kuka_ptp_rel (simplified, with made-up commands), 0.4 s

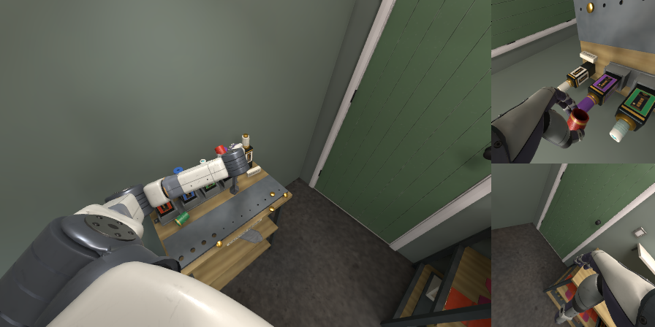R joints -1 142 -33 122 -32 7 163, 427 -456 392, 0 0 -100, 100 0 0, 96, tips 15 -12 123, 21 106 124, 4 106 125, -13 107 122, -28 104 102. L joints 24 47 -33 115 -4 -90 -22, 544 413 277, 17 92 -37, -87 31 38, 33, tips 15 -20 125, 23 -70 125, 6 -65 125, -10 -43 56, -22 -42 51. Torso joints 849. Base. Head 32 44. Camera 120 43 765, 61 38 -69, 53 -85 0

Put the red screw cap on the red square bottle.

R: PTP_REL {A1 -0.05, A2 -0.03, A3 0.03, A4 -0.05, A5 0.00, A6 0.01, A7 0.00}
L: PTP_REL {A1 -12.15, A2 10.76, A3 -3.66, A4 10.33, A5 -18.14, A6 -8.02, A7 5.62}
L: GRIP(18.0)
